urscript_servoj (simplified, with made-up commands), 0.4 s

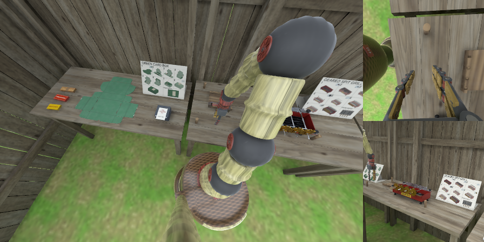R joints 22 19 7 130 -2 24 91, 415 -157 134, -1 -1 -100, 93 -36 -1, 52. Torso joints 266. Base. Camera 40 177 919, 46 -9 -88, -18 -98 0
servoj([0.3806, 0.3290, 0.1141, 2.2769, -0.0345, 0.4235, 1.5874])
rq_move(155)
set_torso([0.266])
set_base([0.000, 0.000, 0.0000])

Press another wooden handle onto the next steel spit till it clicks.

servoj([0.2263, 0.3816, 0.1256, 2.2148, 0.0002, 0.4142, 1.7125])
set_base([0.000, 0.000, -0.0002])
